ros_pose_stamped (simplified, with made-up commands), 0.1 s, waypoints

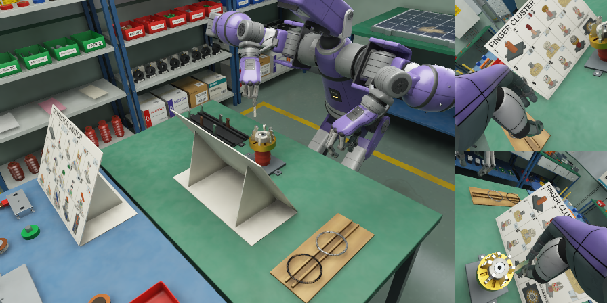R 465 -24 253, 0 -1 -100, 73 68 0, 2, tips 16 35 124, 16 58 125, 7 45 63, -10 43 56. L 440 305 204, 1 0 -100, -90 43 0, 33, tips 15 -22 124, 24 -71 125, 6 -71 125, -10 -40 66. Base. Camera 1175 740 794, -49 -65 -58, -76 64 -7
right_pose: {position: {x: 0.4654, y: -0.0235, z: 0.2533}, orientation: {x: 0.398, y: 0.917, z: -0.002, w: 0.004}}
right_gripper: {position: 0.0020}
right_thumb: {thumb_x: 0.0158, thumb_y: 0.0345, thumb_z: 0.1240}
right_index: {index_x: 0.0161, index_y: 0.0582, index_z: 0.1252}
right_middle: {middle_x: 0.0069, middle_y: 0.0448, middle_z: 0.0626}
right_ring: {ring_x: -0.0099, ring_y: 0.0433, ring_z: 0.0561}
left_pose: {position: {x: 0.4395, y: 0.3054, z: 0.2036}, orientation: {x: -0.536, y: 0.844, z: -0.001, w: 0.002}}
left_gripper: {position: 0.0335}
left_thumb: {thumb_x: 0.0151, thumb_y: -0.0224, thumb_z: 0.1242}
left_index: {index_x: 0.0239, index_y: -0.0708, index_z: 0.1255}
left_middle: {middle_x: 0.0058, middle_y: -0.0711, middle_z: 0.1248}
left_ring: {ring_x: -0.0102, ring_y: -0.0398, ring_z: 0.0661}
base: {forward: 0.0000, left: 0.0000, turn_left: 0.000}

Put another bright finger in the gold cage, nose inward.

right_pose: {position: {x: 0.4759, y: 0.0199, z: 0.2333}, orientation: {x: 0.291, y: 0.957, z: 0.006, w: -0.001}}
right_gripper: {position: 0.0000}
right_thumb: {thumb_x: 0.0171, thumb_y: 0.0446, thumb_z: 0.1209}
right_index: {index_x: 0.0177, index_y: 0.0478, index_z: 0.1216}
right_middle: {middle_x: 0.0069, middle_y: 0.0449, middle_z: 0.0626}
right_ring: {ring_x: -0.0099, ring_y: 0.0434, ring_z: 0.0561}
left_pose: {position: {x: 0.4394, y: 0.3057, z: 0.2042}, orientation: {x: -0.536, y: 0.844, z: -0.002, w: 0.002}}
left_gripper: {position: 0.0336}
left_thumb: {thumb_x: 0.0150, thumb_y: -0.0225, thumb_z: 0.1242}
left_index: {index_x: 0.0239, index_y: -0.0713, index_z: 0.1255}
left_middle: {middle_x: 0.0059, middle_y: -0.0715, middle_z: 0.1249}
left_ring: {ring_x: -0.0103, ring_y: -0.0398, ring_z: 0.0662}
base: {forward: 0.0003, left: 0.0001, turn_left: 0.000}
